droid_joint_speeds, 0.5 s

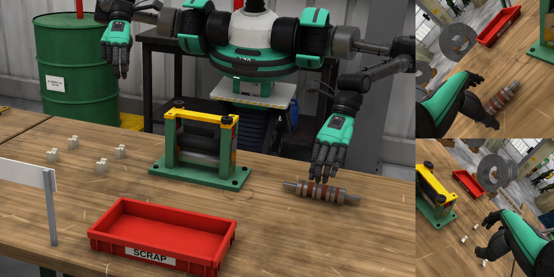R joints 121 73 -91 114 89 -72 27, 500 -250 251, 1 1 -100, 96 29 1, 52, tips 14 13 124, 24 80 125, 7 80 125, -10 40 66, -22 39 60. L joints 102 76 -98 104 79 -52 20, 548 327 89, -1 0 -100, -97 23 1, 96, tips 15 12 123, 21 -106 124, 4 -106 125, -13 -105 122, -28 -101 104. Torso joints 235. Base. Camera 1677 408 637, -87 -30 -40, -34 94 3

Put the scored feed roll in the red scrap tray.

[0.00, 0.00, 0.00, 0.00, 0.00, 0.00, 0.00, 0.46, 0.000, 0.000, 0.000, 0.000, 0.000, 0.000, 0.000, 0.000, 0.000, 0.000, 0.000, 0.000, 0.000, 0.000, 0.000, -0.05, 0.00, -0.02, 0.00, -0.04, 0.06, 0.01, 0.36, 0.000, -0.035, 0.001, 0.000, 0.033, 0.002, 0.000, 0.032, 0.000, 0.000, 0.034, 0.000, 0.000, 0.022, 0.008, 0.000, 0.000, 0.000, 0.000]
